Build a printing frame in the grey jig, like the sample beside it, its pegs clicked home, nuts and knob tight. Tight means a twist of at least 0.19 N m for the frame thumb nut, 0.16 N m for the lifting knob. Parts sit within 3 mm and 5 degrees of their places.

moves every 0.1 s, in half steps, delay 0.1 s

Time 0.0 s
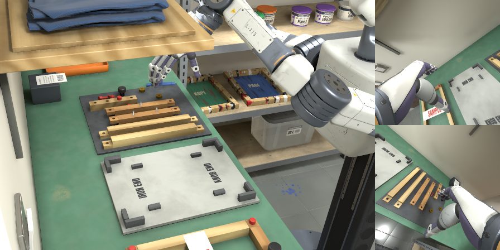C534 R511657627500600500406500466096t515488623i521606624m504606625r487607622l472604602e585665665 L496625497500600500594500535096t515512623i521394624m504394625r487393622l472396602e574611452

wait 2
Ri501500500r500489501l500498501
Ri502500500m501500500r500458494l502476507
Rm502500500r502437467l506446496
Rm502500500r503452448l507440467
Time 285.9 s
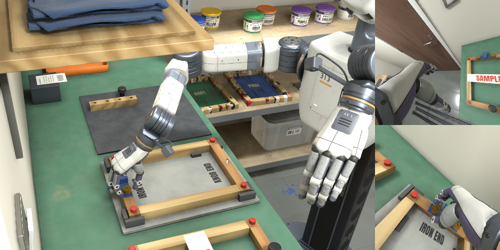C534 R465712488500600500410500457030t514524624i524570625m506569625r490540565l478540557e505653580 L564625404500600500559500581096t515512623i521394624m504394625r487393622l472396602e649620416

Rl500500502
hold
Rl501500501
hold
R499502499
hold
R500500500
hold
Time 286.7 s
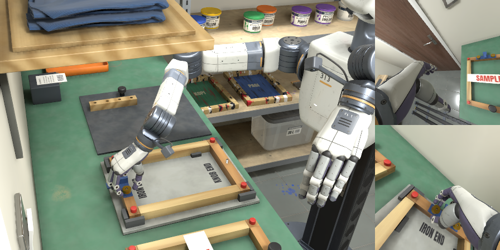C534 R465712488500600500410500457030t514524624i524570625m506569625r490540566l479540559e505653580 L564625404500600500559500581096t515512623i521394624m504394625r487393622l472396602e649620416

R500498500
R500476500
R500448500
R500434500
R500440500e499470504
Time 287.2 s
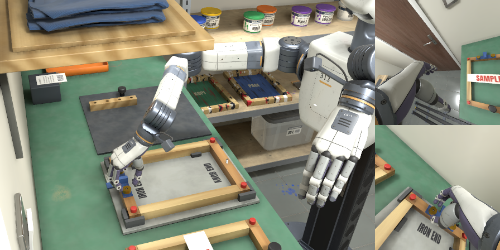C534 R465705488500600500410500457030t514524624i524570625m506569625r490540566l479540559e505652580 L564625404500600500559500581096t515512623i521394624m504394625r487393622l472396602e649620416

R500462500
hold
hold
hold
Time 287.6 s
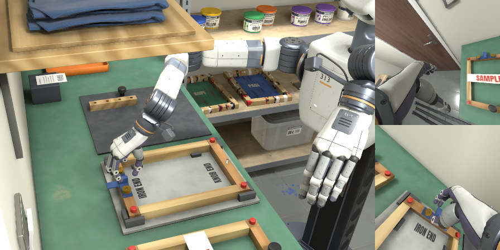C534 R465699488500600500410500457030t514524624i524570625m506569625r490540566l479540559e505647581 L564625404500600500559500581096t515512623i521394624m504394625r487393622l472396602e649620416

hold
B500499498
B499497487
B497493470
B496489453
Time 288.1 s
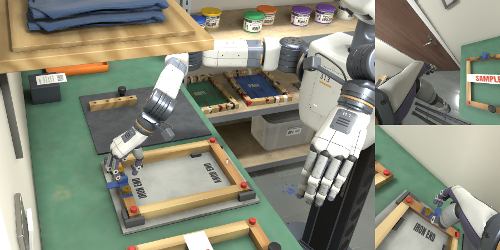C534 R464699490500600500409500458030t514524624i524570625m506569625r490540566l479540559e505647583 L562625404500600500560500580096t515512623i521394624m504394625r487393622l472396602e647620416

B496486441
B496484434
B496483432
B497484437
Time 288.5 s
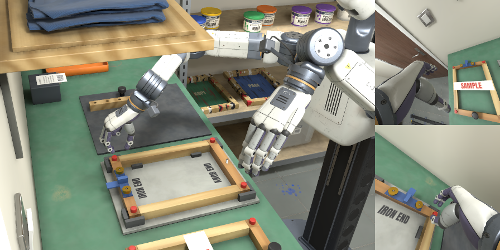C534 R454699525500600500404500474030t514524624i524570625m506569625r490540566l479540559e510647610 L537625425500600500572500569096t515512623i521394624m504394625r487393622l472396602e623620422

B498487446
B499490459
B500494476
hold
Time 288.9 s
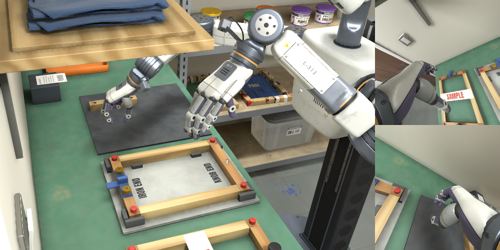C534 R450699561500600499401500489030t514524624i524570625m506569625r490540566l479540559e518648635 L515624449500600500582500557096t515512623i521394624m504394625r487393622l472396602e600620432

hold
hold
hold
hold
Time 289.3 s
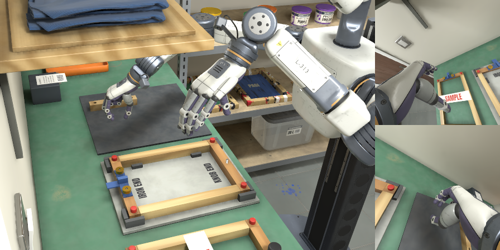C534 R450699563500600500400500491030t514524624i524570625m506569625r490540566l479540559e519647637 L514625450500600500583500556096t515512623i521394624m504394625r487393622l472396602e598620433

hold
hold
hold
hold
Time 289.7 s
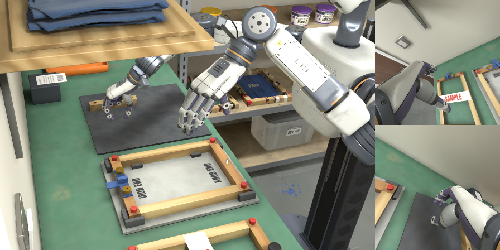C534 R450699564500600500400500491030t514524624i524570625m506569625r490540566l479540559e519647637 L513625451500600500583500555096t515512623i521394624m504394625r487393622l472396602e598620433

hold
R499478507500498500500
R499460521500494500500t501494500i500506500m500507500
R496472558500484500500t501493500i500507500
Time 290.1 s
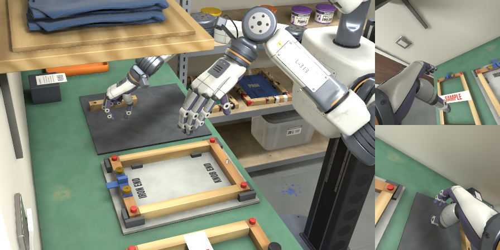C534 R450698564500600500400500490030t514524624i524570625m506569625r490540566l479540559e519647637 L513625450500600500583500555096t515512623i521394624m504394625r487393622l472396602e598620433

R493504595500474500500
R489524619500468500500
R488528620500466500500e548510582
R489528619500466500500e544504569
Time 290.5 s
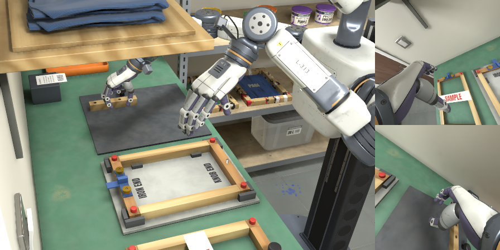C534 R448696581500600500403500475044t515518624i524576625m506576625r490540566l479540559e525648651 L514625450500600500583500555096t515512623i521394624m504394625r487393622l472396602e598620433

R491524617500468500500
R491524617500468500500
R489526619500466500500
R488528617500466500500
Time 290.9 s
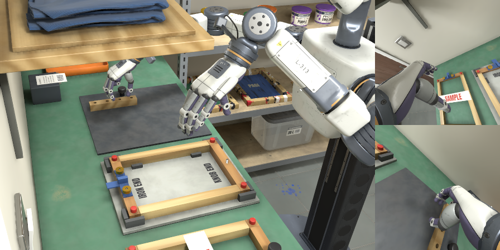C534 R446702605500600500412500453044t515517624i524577625m506576626r490540566l479540559e534649664 L514625450500600500583500555096t515512623i521394624m504394625r487393622l472396602e598621433

R488526617500466500500
R491524615500468500500
R491522606500468500500
R492520588500474500500
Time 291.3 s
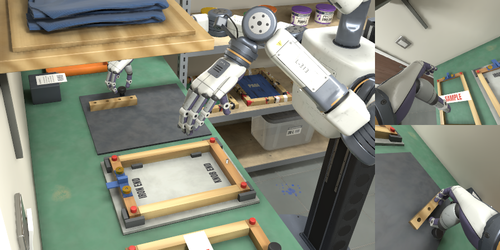C534 R443707629500600500425500434044t515517624i524577625m506576626r490540566l479540559e538653668 L513625450500600500583500555096t515512623i521394624m504394625r487393622l472396602e598621433

R493516566501480501500
R497510537501488501500
R499502516
R500500506
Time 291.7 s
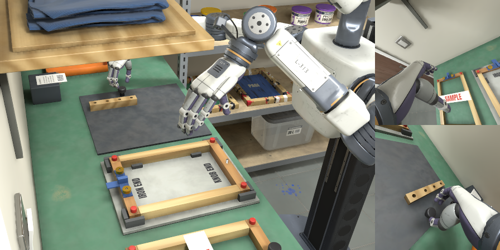C534 R442710643500600499435499424044t515517624i524577625m506576625r490540566l479540559e536656665 L513625450500600500583500555096t515512623i521394624m504394625r487393622l472396602e598621433

hold
hold
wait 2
R501514499501498499500e496498496
R501530499e493504493
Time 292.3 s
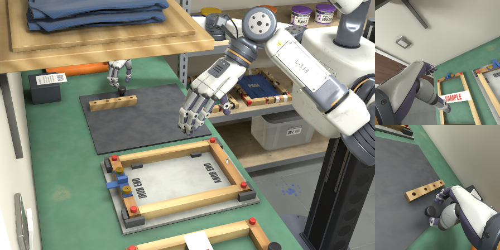C534 R442710644500600500435500424044t515517624i524577625m506576626r490540566l479540559e536656665 L513625450500600500583500555096t515512623i521394624m504394625r487393622l472396602e598621433

R500538497
R500534500
R500520500
R500508500
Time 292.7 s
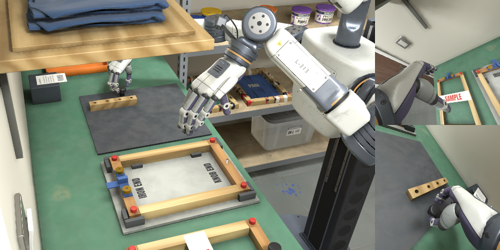C534 R442717644500600500436501423044t515517624i524577625m506576625r490540566l479540559e535657664 L513625450500600500583500555096t515512623i521394624m504394625r487393622l472396602e598620433

hold
Rt500505500i500495500m500495500
hold
Ri500495500m500495500
